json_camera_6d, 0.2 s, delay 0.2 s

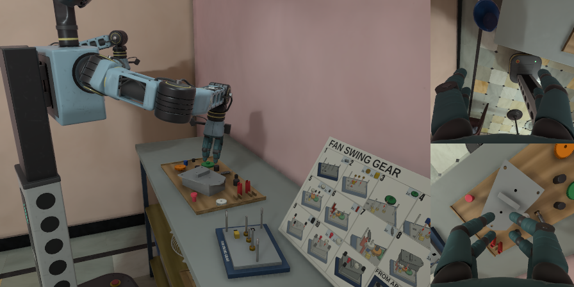R -13 45 1213, -11 94 33, 19 -30 93, 22, tips 19 -19 131, 19 19 131, -19 19 131, -19 -19 131. L -426 -258 1629, 1 95 31, 57 25 -78, 112, tips 19 66 131, 19 -66 131, -19 -66 131, -19 66 131. Base. Camera 555, -1 -95 -31
{"right": {"position": [-0.013, 0.045, 1.213], "rotation": [-0.977, -0.162, 0.141, 0.185, -0.304, 0.934], "gripper": 0.022, "thumb": [0.019, -0.019, 0.131], "index": [0.019, 0.019, 0.131], "middle": [-0.019, 0.019, 0.131], "ring": [-0.019, -0.019, 0.131]}, "left": {"position": [-0.426, -0.258, 1.629], "rotation": [0.819, -0.189, 0.541, 0.573, 0.248, -0.781], "gripper": 0.112, "thumb": [0.019, 0.066, 0.131], "index": [0.019, -0.066, 0.131], "middle": [-0.019, -0.066, 0.131], "ring": [-0.019, 0.066, 0.131]}, "base": [0.000, 0.000, 0.000]}

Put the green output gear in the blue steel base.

{"right": {"position": [-0.031, 0.023, 1.335], "rotation": [-0.939, -0.244, 0.241, 0.310, -0.300, 0.902], "gripper": 0.022, "thumb": [0.019, -0.019, 0.131], "index": [0.019, 0.019, 0.131], "middle": [-0.019, 0.020, 0.131], "ring": [-0.019, -0.020, 0.131]}, "left": {"position": [-0.426, -0.258, 1.630], "rotation": [0.819, -0.189, 0.541, 0.573, 0.247, -0.781], "gripper": 0.112, "thumb": [0.019, 0.066, 0.131], "index": [0.019, -0.066, 0.131], "middle": [-0.019, -0.066, 0.131], "ring": [-0.019, 0.066, 0.131]}, "base": [0.000, 0.000, 0.000]}
